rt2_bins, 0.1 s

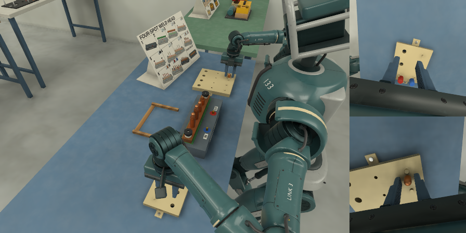R 288 -418 36, 0 0 -100, -100 0 0, 28. L 329 402 121, 0 1 -100, 100 1 0, 35. Base. Camera 184 723 736, 26 -69 -68, -94 -35 -1

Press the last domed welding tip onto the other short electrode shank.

0 128 128 128 128 128 128 255 128 128 128 128 128 128 173 128 128 128
